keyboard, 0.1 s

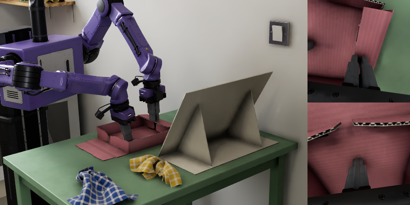R -117 668 1793, 16 98 12, -61 0 79, 0. L -16 615 1871, 4 100 3, 79 -5 61, 8. Base. Camera 685, -1 28 96, 100 3 0

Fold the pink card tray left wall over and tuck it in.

L> d2 w2 z7
